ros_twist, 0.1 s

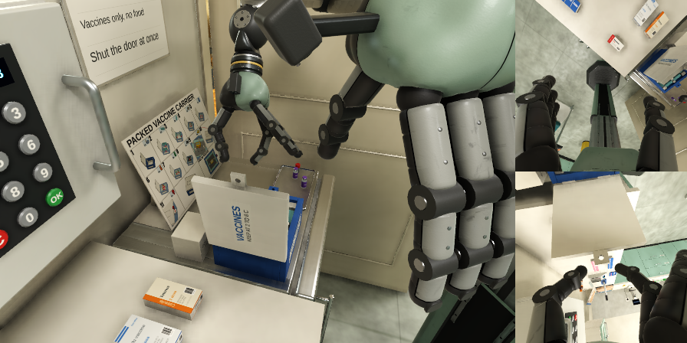R 429 -264 372, 25 52 -82, -81 57 12, 41, tips 0 -30 145, 23 102 129, 0 28 147, -23 103 129. L 407 62 526, 0 0 -100, 0 -100 0, 126, tips 0 76 145, 23 -74 147, 0 -74 147, -23 -74 147. Base. Camera 547 202 665, -26 -78 -57, -95 31 1

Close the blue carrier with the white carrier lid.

right_twist: {linear: {x: 0.018, y: 0.046, z: -0.062}, angular: {x: 0.00, y: 0.00, z: 0.00}}
right_gripper: {position: 0.042}
right_thumb: {thumb_x: 0.000, thumb_y: 0.000, thumb_z: 0.000}
right_index: {index_x: 0.000, index_y: 0.000, index_z: 0.000}
right_middle: {middle_x: 0.000, middle_y: 0.000, middle_z: 0.000}
right_ring: {ring_x: 0.000, ring_y: 0.000, ring_z: 0.000}
left_twist: {linear: {x: 0.000, y: 0.000, z: 0.000}, angular: {x: 0.00, y: 0.00, z: 0.00}}
left_gripper: {position: 0.126}
left_thumb: {thumb_x: 0.000, thumb_y: 0.000, thumb_z: 0.000}
left_index: {index_x: 0.000, index_y: 0.000, index_z: 0.000}
left_middle: {middle_x: 0.000, middle_y: 0.000, middle_z: 0.000}
left_ring: {ring_x: 0.000, ring_y: 0.000, ring_z: 0.000}
cmd_vel: {linear: {x: 0.000, y: 0.000}, angular: {z: 0.00}}
